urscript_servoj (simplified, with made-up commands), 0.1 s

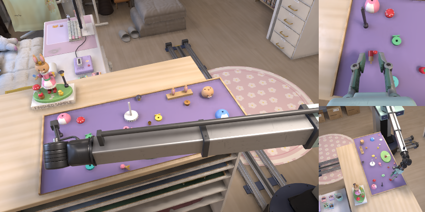R joints 10 90 279 279 -40 -79 77, 1070 -328 903, 8 -65 -76, -99 -12 0, 33. Torso joints 591. Base. Camera 875 295 1669, -17 -68 -71, -96 28 -4
servoj([0.1782, 1.5657, 0.279, 0.279, -0.6909, -1.3759, 1.3458])
rq_move(168)
set_torso([0.591])
set_base([0.000, 0.000, 0.0000])

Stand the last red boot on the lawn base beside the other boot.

servoj([0.1758, 1.5589, 0.282, 0.282, -0.7062, -1.3832, 1.3700])
set_base([0.000, 0.000, -0.0006])
